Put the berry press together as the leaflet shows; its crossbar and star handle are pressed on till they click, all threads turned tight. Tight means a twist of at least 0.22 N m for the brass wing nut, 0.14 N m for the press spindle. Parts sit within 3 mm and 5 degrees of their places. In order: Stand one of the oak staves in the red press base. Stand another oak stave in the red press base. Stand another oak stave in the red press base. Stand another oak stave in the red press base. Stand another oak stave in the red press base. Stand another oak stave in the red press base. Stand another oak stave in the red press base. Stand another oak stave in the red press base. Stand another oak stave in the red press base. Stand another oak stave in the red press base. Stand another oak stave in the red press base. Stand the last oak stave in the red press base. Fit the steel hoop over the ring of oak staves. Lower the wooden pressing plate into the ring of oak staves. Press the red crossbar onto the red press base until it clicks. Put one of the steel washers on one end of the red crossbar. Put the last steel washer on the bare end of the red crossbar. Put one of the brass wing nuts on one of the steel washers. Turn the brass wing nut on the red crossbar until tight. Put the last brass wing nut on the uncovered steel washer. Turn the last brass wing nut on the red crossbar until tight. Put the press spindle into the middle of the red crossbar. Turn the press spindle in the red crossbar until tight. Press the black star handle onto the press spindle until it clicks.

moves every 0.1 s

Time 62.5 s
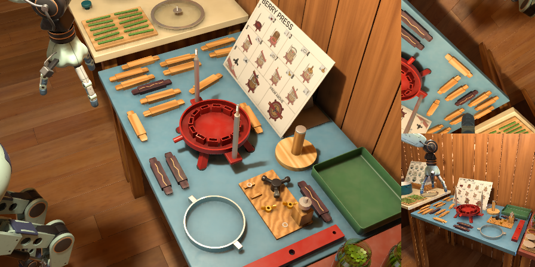C547 R421697474500600500432500573142t500418647i571541647m429541647e338607482

Rt500501500i499500500m501500500
R503505502500505500500t500512500i490494500m510494500
R506513506500513500500
R509519508500517500500t500511500i491495500m509495500
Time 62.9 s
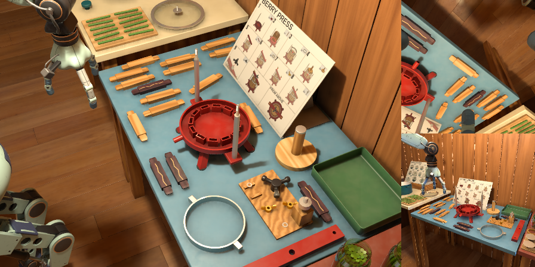C547 R422701476499600500442500581126t500429647i562535647m438535647e340607482

R509520508500518500500t500507499i491495499m509495499
R509519508500519500500t500506500i491495500m509495500
R509519508500519499500t500505500i491495500m509495500
R509520508500518499500t500506500i490494500m510494500
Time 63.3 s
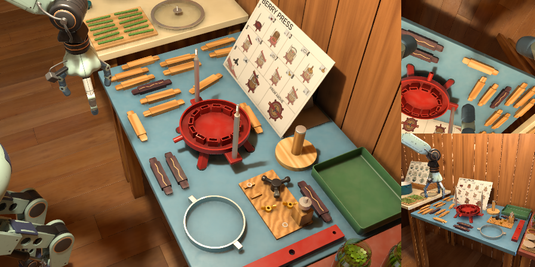C547 R426710479500600499467500594107t500436647i552530647m448530647e347609482

R508519508501518500500t500507500i490494500m510494500
R509519508501518500500t500508500i490494500m510494500
R509519508500518500500t500508500i490494500m510494500
R509519508500519500500t500508500i490494500m510494500
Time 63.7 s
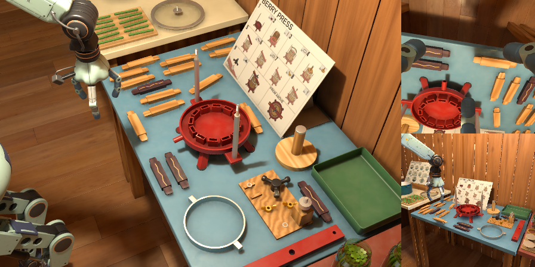C547 R430718483499600500495500600083t500446647i540523647m460523647e354610482

R509519508500518499500t500508500i490494500m510494500
R509520508500518499500t500508500i489494500m511494500
R509519508500518500500t500511500i489494500m511494500
R509519508500518500500t500512500i495497500m505497500
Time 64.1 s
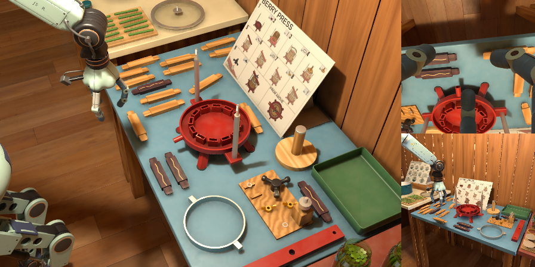C547 R434727487499600499522501597057t500457647i528516647m472516647e362613484

R509520508501519499500t500512500i495497500m505497500
R509519508501519499500t500512500
R509519508500518500500t500505499i492495498m508495498
R509520508500518500500t500517493i476486488m524486488
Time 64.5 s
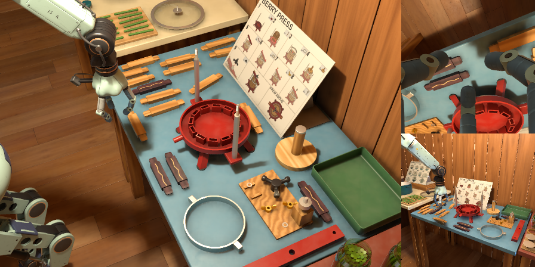C547 R438735490500600500546500589043t500468647i525514647m475514647e370617485

R509519508500518500500t500506498i493496497m507496497
R509519508500519500500t500516495i485492492m515492492
R509519508500518499500t500495504i513508506m487508506
R509519508500518499500
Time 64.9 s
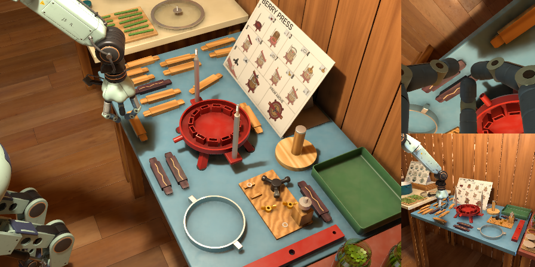C547 R442743493499600499569501572013t500481643i510506641m490506641e377622487

R509519508501518499500i514508506m486508506
R509519508501518500500
R509519508500519500500
R509520508500519500500
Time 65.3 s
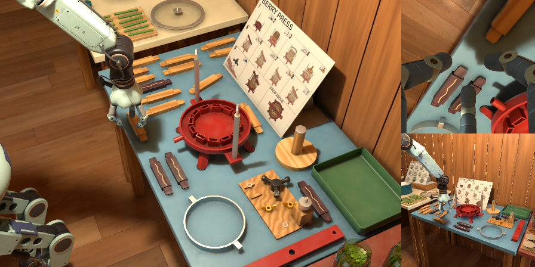C547 R446752497499600500587501549039t500472647i524514646m476514646e385627489

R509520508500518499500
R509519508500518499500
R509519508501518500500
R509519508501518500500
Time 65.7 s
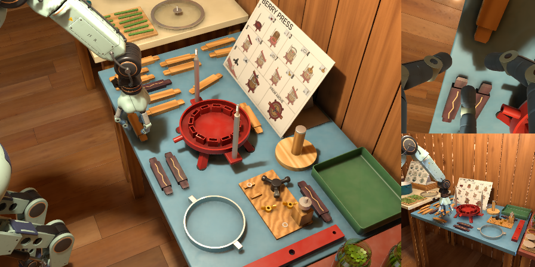C547 R450762501499600500598501520040t500472647i524514646m476514646e391633492

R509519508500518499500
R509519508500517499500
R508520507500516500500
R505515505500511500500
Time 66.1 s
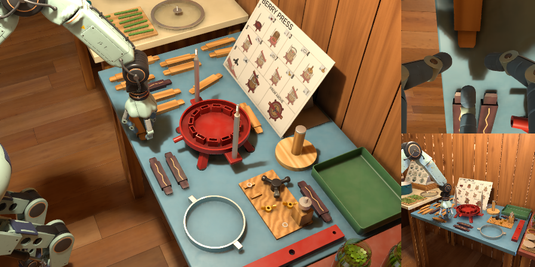C547 R454770504499600500600501495040t500472647i524514646m476514646e397640494

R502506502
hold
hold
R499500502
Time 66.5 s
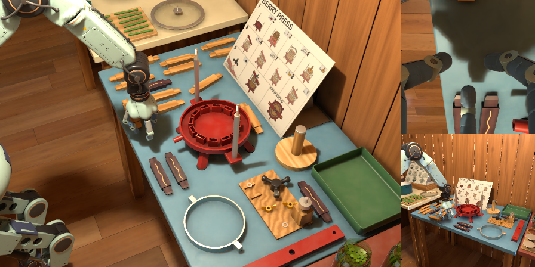C547 R454771505500600500600500493040t500472647i524514646m476514646e398641495

R494500514
R489500527
R486502531
R487504527500499500500
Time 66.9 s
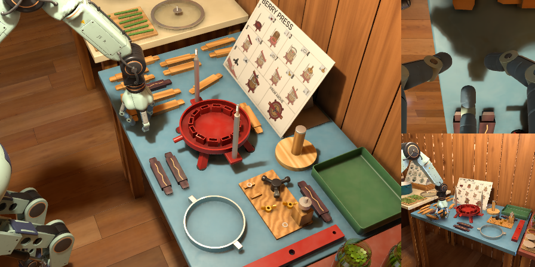C547 R449772515500600500600500494040t500472647i524514646m476514646e396641499

R493503516
hold
hold
R500500500
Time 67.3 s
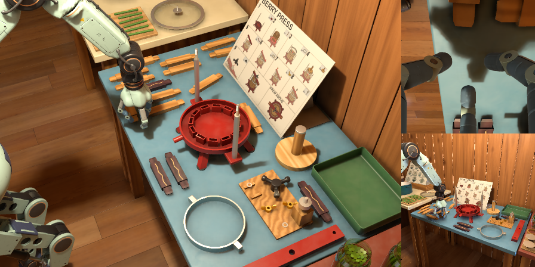C547 R448772518500600500600500494040t500472647i524514646m476514646e395641502

R502500502500498500500
R512497511500484500500
R524493522500469500500
R531492529500460500500
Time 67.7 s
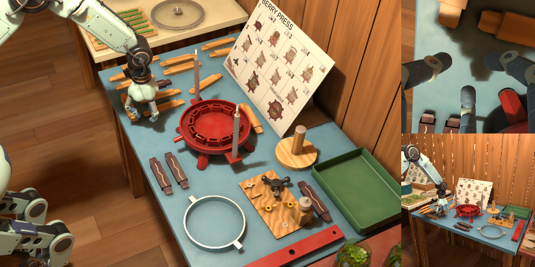C547 R455770525500600500597500526040t500472647i524514646m476514646e397644503

R534493531500456500500
R534493531500456500500
R535494531500455500500
R535498532501455499500
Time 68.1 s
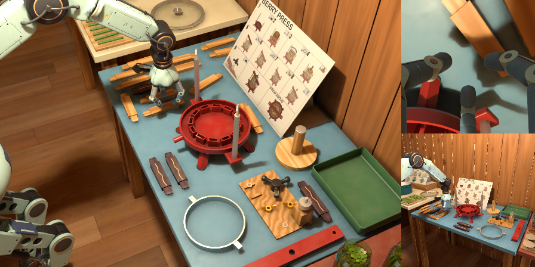C547 R468768537499600499565501576040t500472647i524514646m476514646e402655509

R534503532501456499500
R531510528500460499500
R526514523500467499500
R515510513501481499500
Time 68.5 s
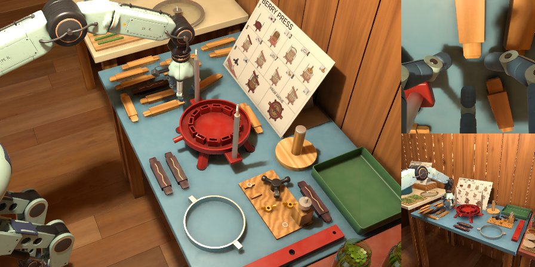C547 R482772550499600500507500600040t500472647i524514646m476514646e409676514

hold
hold
R500500500500500500500
hold
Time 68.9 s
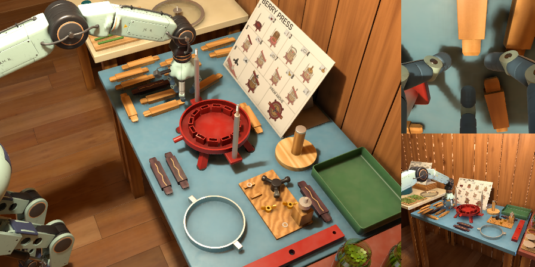C547 R483772550500600500505500600040t500472647i524514646m476514646e409678514

hold
R499509500
R498518500
R499520499
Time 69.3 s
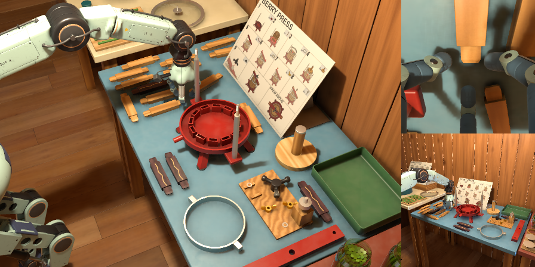C547 R482777550500600500505500600040t500472647i524514646m476514646e410681514

R500515499
R499512499
R499509500
R500506500
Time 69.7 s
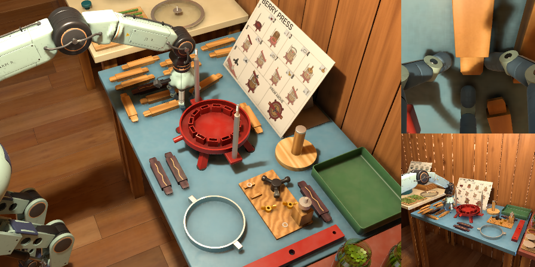C547 R482782550500600500505500600040t500472647i524514646m476514646e410684514

hold
hold
Rt500511500i491495500m509495500
Rt500503499i496498499m503498499
Rt500507498i492495497m508495497
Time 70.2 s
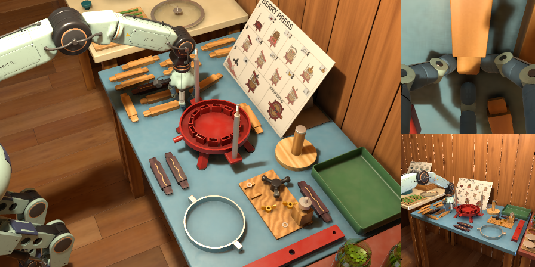C547 R482782550500600500505500600029t500478646i519511646m481511646e410684514

Rt500507497i491495496m509495496
R500495500
R500483500
R500472500i495494498
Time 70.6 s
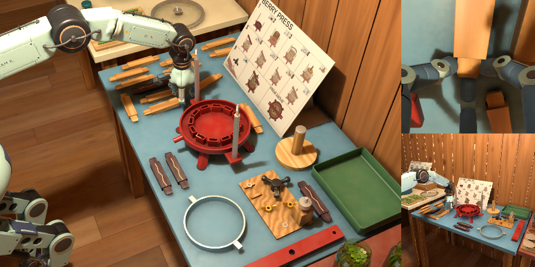C547 R482777550500600500505500600019t500481645i515512645m489507643e410682514

R500466500
R500464500i496493498
R499464500
R499467500
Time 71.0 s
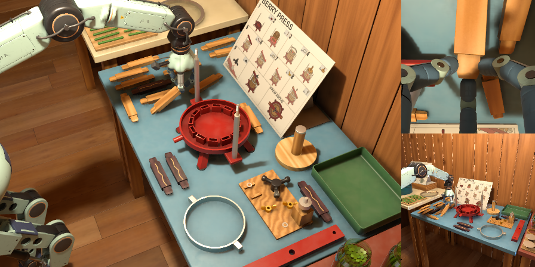C547 R482764550500600500505500600019t500480646i515511645m489507643e408672513

R500469500
R500473500
R500476500
R500478500
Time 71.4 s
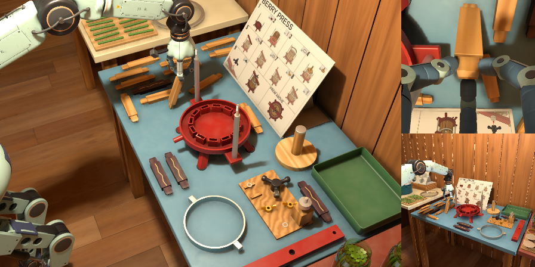C547 R482750550500600500505500600019t500480646i516511645m489507643e406666512

R500479500
R500484500i496492497
R500492500
hold
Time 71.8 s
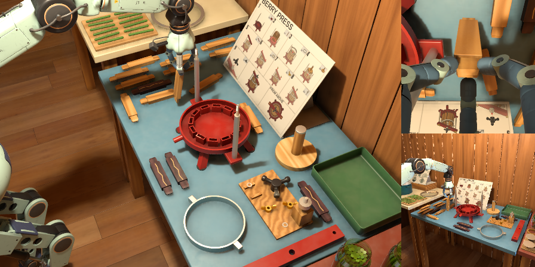C547 R482745550500600500505500600019t500480646i516510645m489507643e405664512

hold
hold
R493490491500508500500t500507497i494492496m502499499
R486479481500519500500t500508497i493492496m503498499
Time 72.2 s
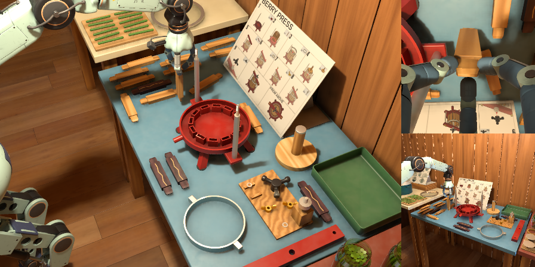C547 R480742547500600500514500599018t500480646i516510645m490506642e404661511

R480475470500530500500
R478480461500538500500
R480484458500543500500i493491496
R485488458500545501500
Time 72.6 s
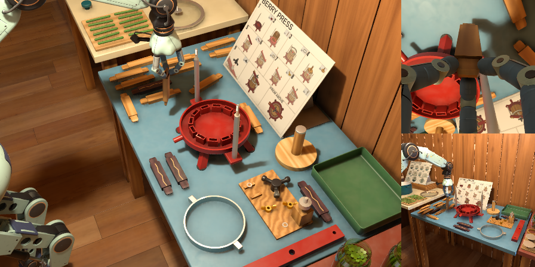C547 R472734531501600501567499574016t500480646i516511646m492505642e395642503

R491491459500545501500
R496492461500544501500
R502491461500545501500
R508491463500545501500
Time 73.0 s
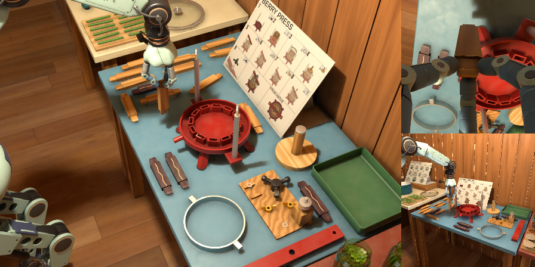C547 R471730513500600501599500515016t500480646i516511646m492505642e392635495

R514491464499545501500
R519491466499544501500i494490495
R525491467500545500500
R529492468500545499500
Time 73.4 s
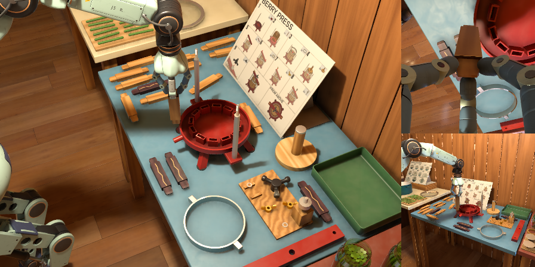C547 R480726498500600500586500449016t500480646i516510645m492505642e396637488

R535493469500544500500
R538495471500542500500
R531503479500531500500
R519509488499518499500
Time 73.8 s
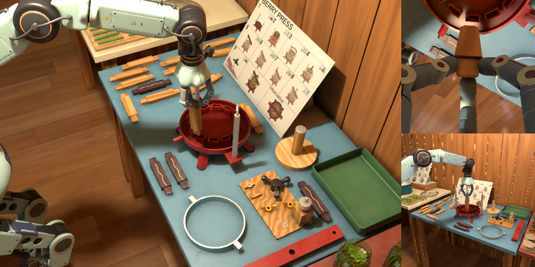C547 R494725487499600501547501412016t500480646i516510645m492505642e407650482

R509507495499509499500
hold
hold
R500500502
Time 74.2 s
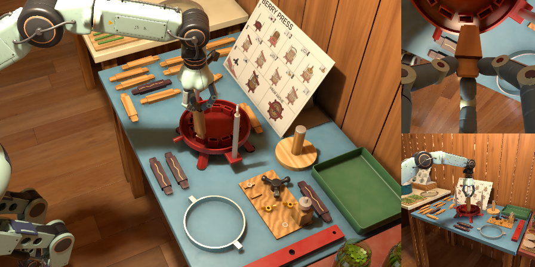C547 R496727487500600500543500410016t500480646i516510645m492505642e409653482

R501500503
R502500505i495490496
R502501507
R502501508
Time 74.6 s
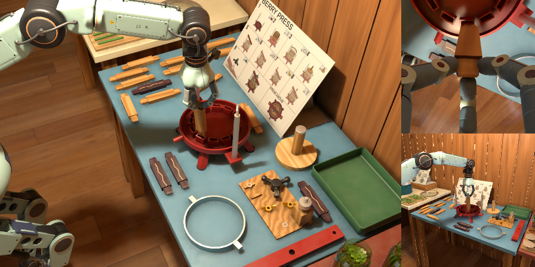C547 R496727489500600500543500410016t500480646i516510645m492505642e409654483

R502501507
R502500506
R501500504
R500500502
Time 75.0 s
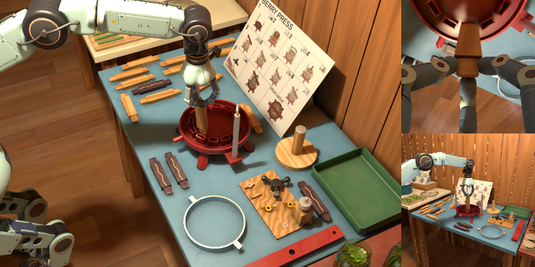C547 R497727491500600500543500410016t500480646i516510645m492505642e410656484

hold
hold
hold
R501500501
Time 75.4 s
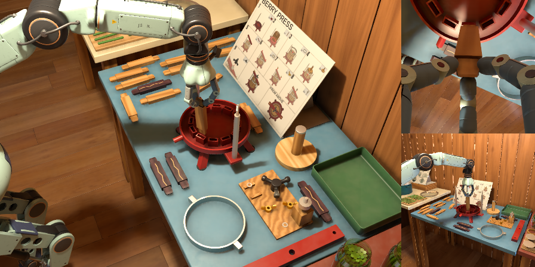C547 R497727491500600500543500410016t500480646i516510645m492505642e410656484

R502500501
R502500501
R501500501
R501500501
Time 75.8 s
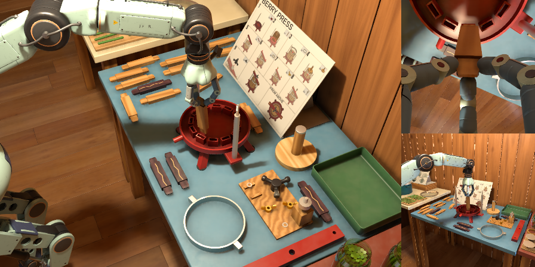C547 R498727492500600500543500410016t500480646i516510645m492505642e411657484

R501502501
R501505501
R502506502
R503506502501500501500
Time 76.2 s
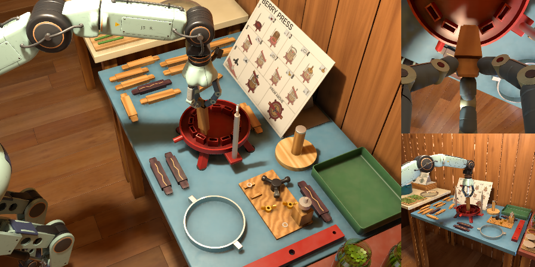C547 R498729493500600500543500410016t500480646i516510645m492505642e411658484

R502504502
R501502500
hold
hold
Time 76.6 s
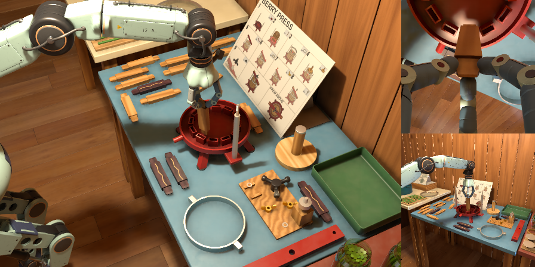C547 R499730493499600501543501410016t500480646i516510645m492505642e413661484

R500497500
R500494500
R500493500
R500494500
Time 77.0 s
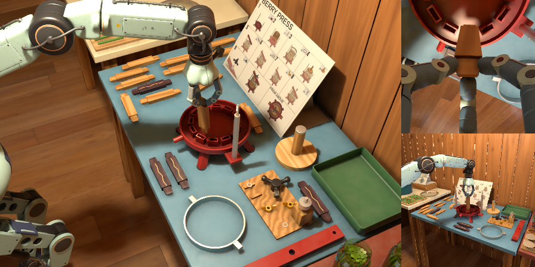C547 R499728493499600501543501410016t500480646i516510645m492505642e412660484

hold
hold
hold
R498500498
R497500496
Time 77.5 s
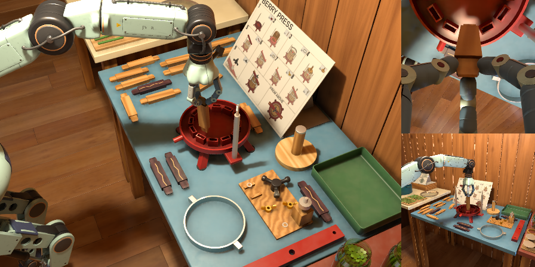C547 R499727493499600501543501410016t500480646i516510645m492505642e412659484

R495501495
R494501494
R495500494
R496501496
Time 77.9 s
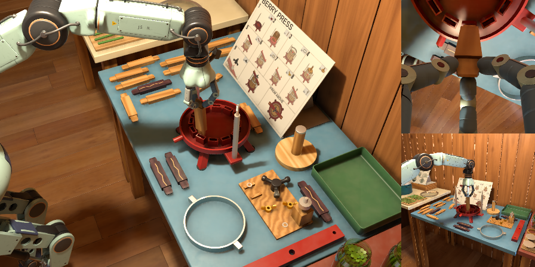C547 R496728490499600501543501410016t500480646i516510645m492505642e410655483

R498500498i495490496
hold
hold
hold
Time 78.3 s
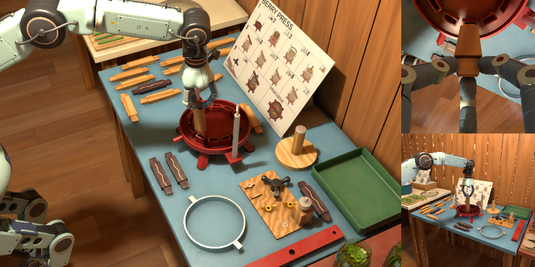C547 R496728490499600501543501410017t500480646i517510645m492505642e410655483

R500501500
R500503500
R500504500
R500505500
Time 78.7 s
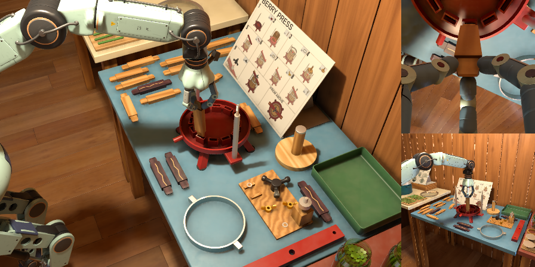C547 R496729490499600501543501410017t500480646i517510645m492505642e410655483

R502506501500499500500
R503507502
hold
hold
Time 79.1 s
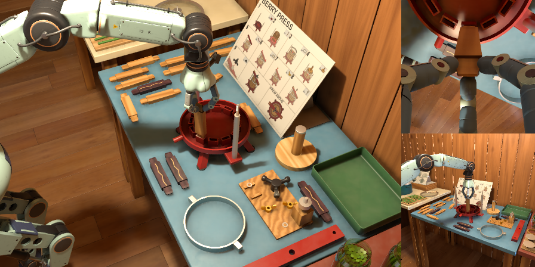C547 R497731490499600501544501410017t500480646i517510645m492505642e411657483

hold
hold
R502508502t500506497i495494497
R504514503501499501500t500502499i498498499
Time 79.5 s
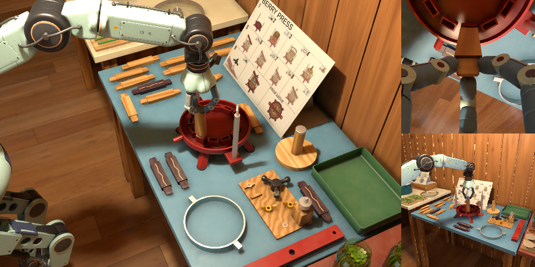C547 R497732490499600501544501410017t500480646i517510645m492505642e411657483

R503511503t500499500i501500500m499501500
R501503501t500497500i503501500m497502500
hold
hold
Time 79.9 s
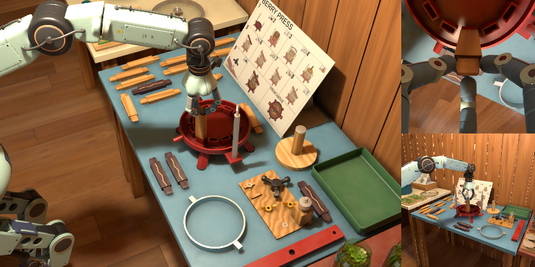C547 R497735491498600501545502411022t500477646i519511646m490506642e412660483

hold
Rm494503503
R500497500t500496501i504502501m489506504
R499480501t500495501m489506504
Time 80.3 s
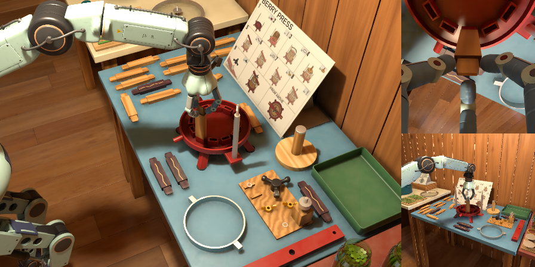C547 R497734491498600502545502411030t500475646i521512646m483510645e412660483

R495465503500497500500i504502501m491505503
R481474512500490500500
R467494521500483499500
R461516525499480499500i501501500
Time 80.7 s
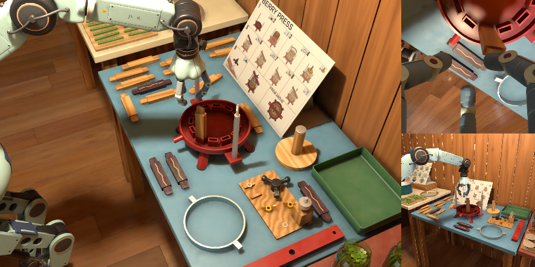C547 R490725496499600501557502418039t500472647i524513647m477513647e405648486

R462530525499481500500
R465536524500482500500
R465537523500481500500
R464536523500481500500
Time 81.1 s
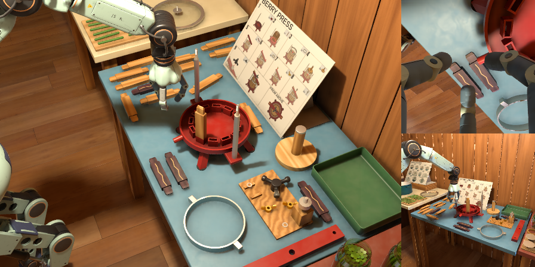C547 R472742508500600500581500441040t500472647i524514647m476514647e396639492

R463536524500481500500
R463537524500481500500
R464537524500481500500
R465536524500482500500
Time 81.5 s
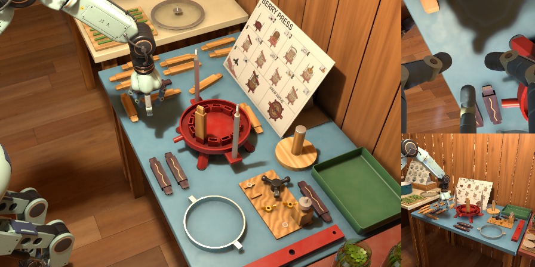C547 R455758518500600500594500467040t500472647i524514647m476514647e393637498

R465536523500482500500
R469533520500484500500
R474529516501486500500
R485517509501492500500
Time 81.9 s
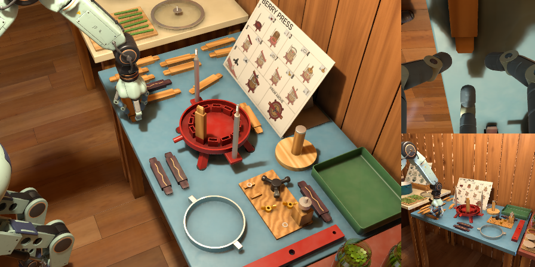C547 R443772526500600500599500489040t500472647i524514647m476514647e392640505

R495505503
R500500500
hold
hold
R500500500
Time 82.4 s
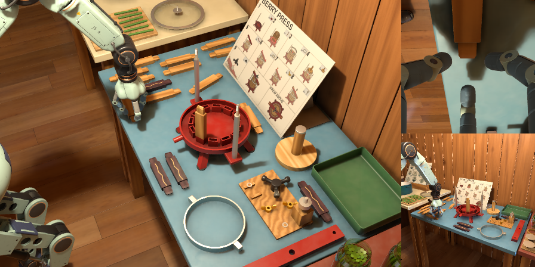C547 R442772527500600500599500489040t500472647i524514647m476514647e392640506

R500507500
R499518499
R499523498
R500520499
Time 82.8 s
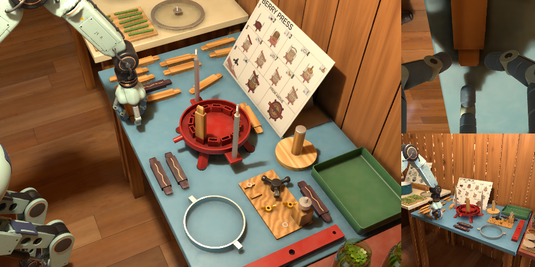C547 R442779526500600500599500489040t500472647i524514647m476514647e395644507

R500513500
hold
hold
hold
Rt500511500i490494500m509495500
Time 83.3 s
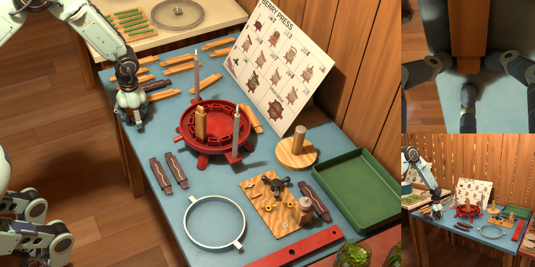C547 R442781526500600500599500489040t500472647i524514647m476514647e396646508

Rt500503499i496498499m504498499
Rt500507498i492495497m509495497
Rt500507497i491495496m510494496
R500495500
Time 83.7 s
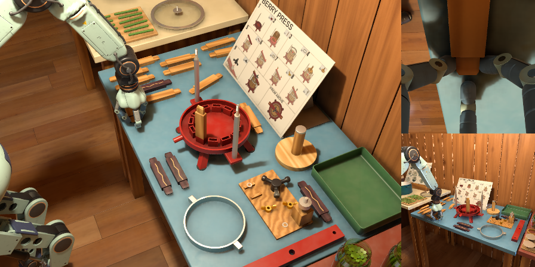C547 R442782526500600500599500489024t500479645i517510645m485509644e396646508

R500483499
R500472499i495494498
R500466500
R500465500t500505498i496493497
